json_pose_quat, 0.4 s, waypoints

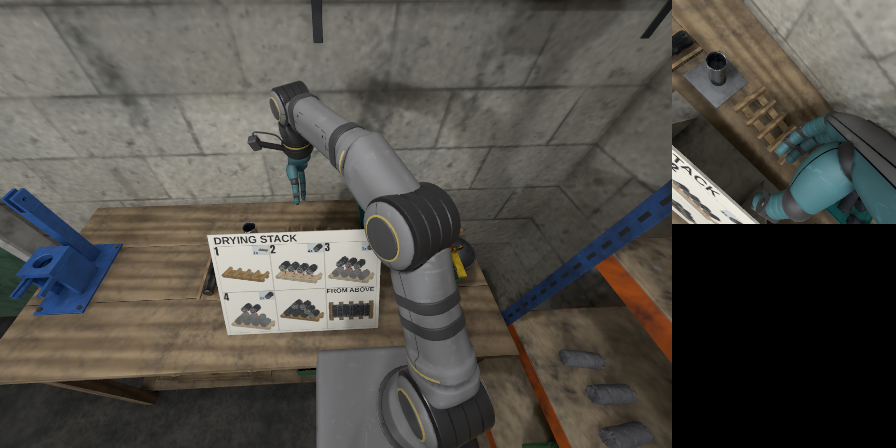R 468 222 327, -55 0 -83, 83 0 -55, 44, tips 13 13 104, 18 69 105, 4 70 105. Base. Head -3 50. Camera 17 155 761, 64 -3 -77, -5 -100 0
{"arm": {"position": [0.468, 0.222, 0.327], "rotation": [0.203, -0.678, -0.676, 0.205], "gripper": 0.044, "thumb": [0.013, 0.013, 0.104], "index": [0.018, 0.069, 0.105], "middle": [0.004, 0.070, 0.105]}, "base": [0.000, 0.000, 0.000], "head": [-0.051, 0.872]}

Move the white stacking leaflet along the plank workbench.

{"arm": {"position": [0.439, 0.234, 0.278], "rotation": [0.262, -0.658, -0.656, 0.260], "gripper": 0.046, "thumb": [0.013, 0.010, 0.104], "index": [0.018, 0.070, 0.106], "middle": [0.004, 0.069, 0.105]}, "head": [-0.050, 0.871]}
